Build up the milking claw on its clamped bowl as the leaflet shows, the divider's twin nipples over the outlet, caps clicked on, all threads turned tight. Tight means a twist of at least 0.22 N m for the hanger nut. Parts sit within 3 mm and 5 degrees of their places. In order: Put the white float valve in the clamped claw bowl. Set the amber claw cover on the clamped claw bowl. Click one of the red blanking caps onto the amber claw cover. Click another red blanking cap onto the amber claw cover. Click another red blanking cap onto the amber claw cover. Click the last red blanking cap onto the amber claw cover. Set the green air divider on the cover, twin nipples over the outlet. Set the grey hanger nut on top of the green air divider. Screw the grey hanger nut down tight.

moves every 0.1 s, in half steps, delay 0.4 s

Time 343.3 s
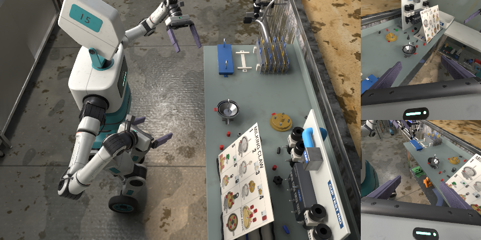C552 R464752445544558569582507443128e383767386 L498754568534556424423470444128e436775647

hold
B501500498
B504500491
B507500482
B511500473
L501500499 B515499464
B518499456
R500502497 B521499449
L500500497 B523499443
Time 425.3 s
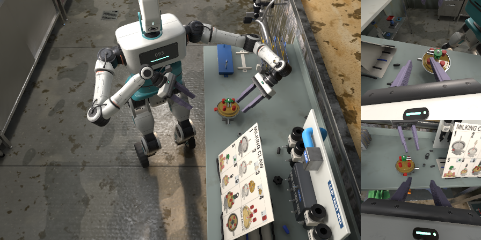C552 R501780501575564484479500402061e392773479 L559795503432569473462498593058e582766591

L524518471503464497500
L524520473503464497500
L524520473503464497500
L527520473503464497500
L527518473503464497500
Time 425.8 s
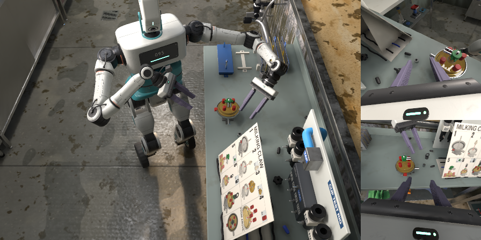C552 R501780501575564484479500402061e392773479 L565800495447571454432497574058e583766598

L526520475503464497500
L527520476503464497500
L527518476503464497500
L526518475503464497500
L524518476501466496500
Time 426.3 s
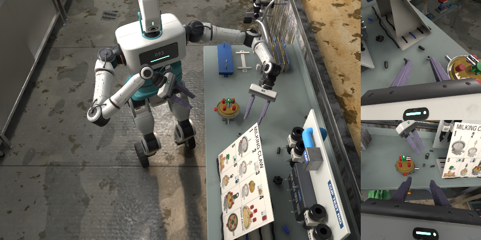C552 R501780501575564484479500402061e392773479 L572806488467574441411498546058e583766601

L519514482500472497500
L514508488501480499500
L508504494501490499500
L504502498500496500500
hold
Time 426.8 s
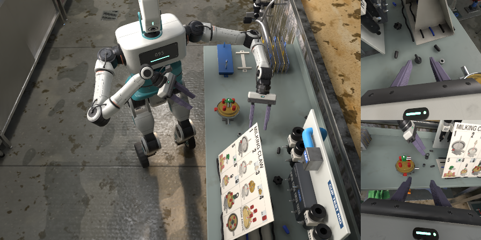C552 R500780501575564484479500402061e392773479 L580811481490576436401500514058e583767599

hold
L498510493
L496524486
L498534482
L498536479501498499500
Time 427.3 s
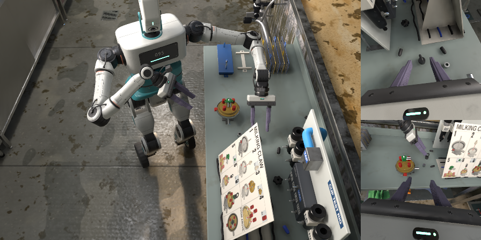C552 R501780501575564484479500402061e392773479 L582812479497576435400500505058e583767598

L499532480
L499526483500500500500
L499522486
L498518487
L500510492
